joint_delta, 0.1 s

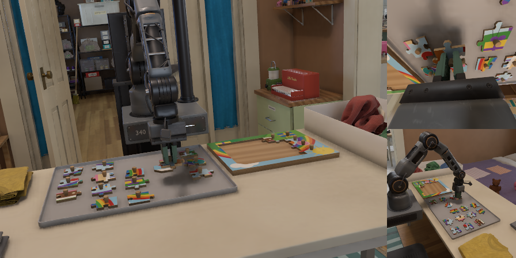R joints -2 35 107 -1 37 0, 519 12 67, 0 -1 -100, 5 -100 1, 11. Torso joints 485. Base. Camera 1554 -85 424, -95 16 -26, 19 98 -9

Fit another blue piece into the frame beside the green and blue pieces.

R433485529503488564489 B500500500
